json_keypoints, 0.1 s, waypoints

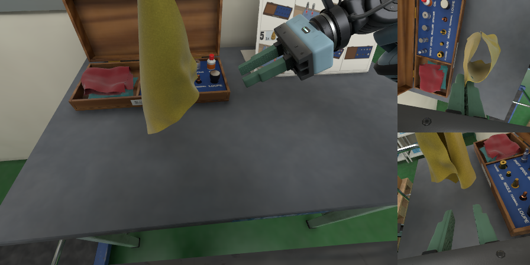R 514 -121 159, 0 85 -53, 100 0 0, 30. L 509 51 334, 20 -1 -98, -98 1 -20, 2. Base. Head -4 53. Camera 231 -5 353, 60 -4 -80, -7 -100 0
{"right": {"points": [513.3, -222.8, 223.4, 489.0, -121.2, 159.4, 538.6, -121.4, 159.4]}, "left": {"points": [484.6, 51.8, 451.2, 498.2, 51.0, 331.5, 519.5, 50.8, 335.9]}, "base": [0.0, 0.0, 0.000], "head": [-0.069, 0.926]}

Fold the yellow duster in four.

{"right": {"points": [513.8, -223.0, 223.7, 489.5, -121.4, 159.7, 539.1, -121.6, 159.6]}, "left": {"points": [484.2, 52.8, 450.8, 498.7, 52.0, 331.2, 518.5, 51.8, 335.4]}, "base": [0.4, 0.0, 0.000]}
